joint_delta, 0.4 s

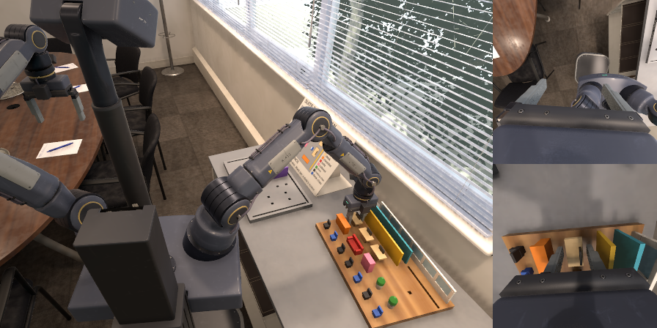R joints 54 46 -33 75 25 46 -98, 207 -691 44, 0 0 -100, 15 -99 0, 44. L joints -35 -13 -12 90 -22 110 17, 277 269 513, 0 0 -100, 0 -100 0, 110. Torso joints 544. Base. Camera -568 -225 958, 79 -5 -62, -8 -100 -2

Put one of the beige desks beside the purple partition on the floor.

R500501500497499503501456
